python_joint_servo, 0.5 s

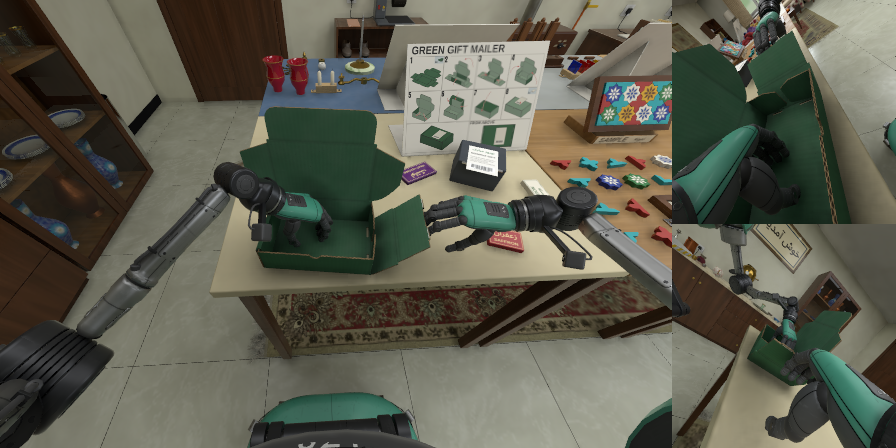R joints 11 59 -11 96 127 -68 -84, 431 -238 856, 9 52 -85, 17 83 53, 62, tips 15 9 124, 21 85 125, 4 85 125, -12 86 121, -28 88 109. L joints 39 27 -39 100 60 -75 -31, 477 36 817, 1 0 -100, -29 96 0, 41, tips 16 -18 124, 21 -74 125, 4 -74 125, -12 -76 122, -27 -78 109. Torso joints 236. Base. Head -3 43. Camera 137 -5 1282, 63 -4 -77, -5 -100 1
right.servo_j([0.193, 1.022, -0.199, 1.676, 2.209, -1.195, -1.470])
right.gripper.move(0.062)
right.move_thumb(0.015, 0.009, 0.124)
right.move_index(0.021, 0.085, 0.125)
right.move_middle(0.004, 0.085, 0.125)
right.move_ring(-0.012, 0.086, 0.121)
right.move_little(-0.028, 0.088, 0.109)
left.servo_j([0.678, 0.471, -0.677, 1.750, 1.045, -1.309, -0.548])
left.gripper.move(0.041)
left.move_thumb(0.016, -0.018, 0.124)
left.move_index(0.021, -0.074, 0.125)
left.move_middle(0.004, -0.074, 0.125)
left.move_ring(-0.012, -0.076, 0.122)
left.move_little(-0.027, -0.078, 0.109)
torso.move(0.236)
base.move(0.000, 0.000, 0.000)
head.move(-0.052, 0.752)

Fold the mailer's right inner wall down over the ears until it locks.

right.servo_j([0.446, 1.014, -0.403, 1.888, 1.984, -1.056, -1.093])
right.gripper.move(0.067)
right.move_thumb(0.015, 0.006, 0.124)
right.move_index(0.021, 0.088, 0.125)
right.move_middle(0.004, 0.089, 0.125)
right.move_ring(-0.012, 0.089, 0.121)
right.move_little(-0.028, 0.090, 0.109)
left.servo_j([0.668, 0.469, -0.684, 1.726, 1.040, -1.295, -0.564])
left.gripper.move(0.042)
left.move_thumb(0.015, -0.019, 0.125)
left.move_index(0.021, -0.076, 0.126)
left.move_middle(0.004, -0.076, 0.126)
head.move(-0.049, 0.753)
